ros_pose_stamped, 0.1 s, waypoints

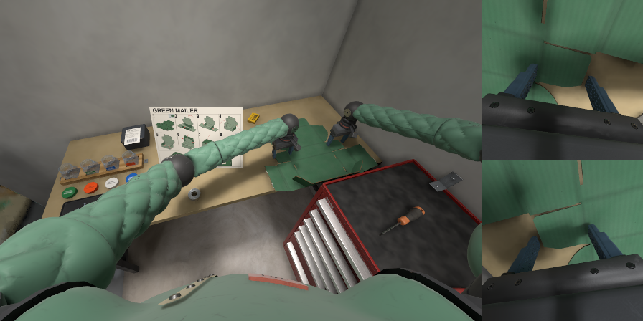R 834 -553 24, -1 3 -100, -23 97 3, 80. L 760 -244 25, 1 -3 -100, -23 97 -3, 80. Base. Head -2 52. Camera 142 -11 789, 61 -2 -79, -4 -100 0
right_pose: {position: {x: 0.8337, y: -0.5532, z: 0.0240}, orientation: {x: 0.118, y: -0.993, z: -0.015, w: 0.004}}
right_gripper: {position: 0.0803}
left_pose: {position: {x: 0.7604, y: -0.2445, z: 0.0250}, orientation: {x: -0.116, y: 0.993, z: -0.015, w: 0.002}}
left_gripper: {position: 0.0804}
base: {forward: 0.0000, left: 0.0000, turn_left: 0.000}
head: {pan: -0.036, tilt: 0.907}

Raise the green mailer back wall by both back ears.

right_pose: {position: {x: 0.8327, y: -0.5505, z: 0.0206}, orientation: {x: 0.117, y: -0.988, z: -0.097, w: 0.014}}
left_pose: {position: {x: 0.7611, y: -0.2470, z: 0.0209}, orientation: {x: -0.116, y: 0.988, z: -0.100, w: 0.010}}
base: {forward: 0.0001, left: 0.0000, turn_left: 0.000}
head: {pan: -0.041, tilt: 0.907}
